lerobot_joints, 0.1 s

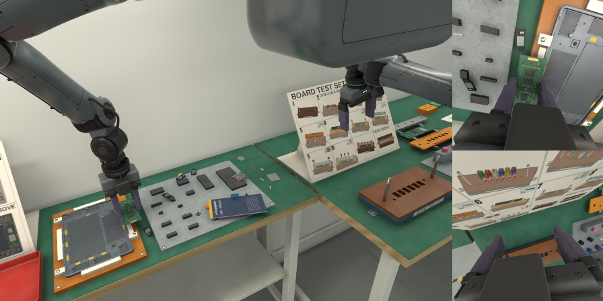R joints -35 10 8 135 3 -100 -1, 239 -351 175, 1 -20 -98, -4 -98 20, 94. L joints 69 56 -123 94 -40 -15 -53, 364 373 43, 2 0 -100, -4 100 0, 42. Torso joints 598. Base. Camera -362 405 587, 78 -38 -49, -46 -89 -6
{"right_j1.pos": -34.6, "right_j2.pos": 9.6, "right_j3.pos": 7.6, "right_j4.pos": 134.6, "right_j5.pos": 2.8, "right_j6.pos": -100.1, "right_j7.pos": -1.3, "right_grip.pos": 100, "left_j1.pos": 69.2, "left_j2.pos": 56.1, "left_j3.pos": -122.6, "left_j4.pos": 93.6, "left_j5.pos": -39.6, "left_j6.pos": -14.6, "left_j7.pos": -53.1, "left_grip.pos": 45, "t1.pos": 598.0, "forward.pos": 0.0, "left.pos": 0.0, "turn_left.pos": 0.0}

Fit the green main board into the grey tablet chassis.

{"right_j1.pos": -34.6, "right_j2.pos": 9.7, "right_j3.pos": 7.7, "right_j4.pos": 134.6, "right_j5.pos": 2.8, "right_j6.pos": -100.2, "right_j7.pos": -1.3, "right_grip.pos": 100, "left_j1.pos": 68.4, "left_j2.pos": 60.0, "left_j3.pos": -123.4, "left_j4.pos": 91.5, "left_j5.pos": -36.8, "left_j6.pos": -12.0, "left_j7.pos": -61.0, "left_grip.pos": 40, "t1.pos": 597.5, "forward.pos": -0.2, "left.pos": 0.1, "turn_left.pos": 0.0}
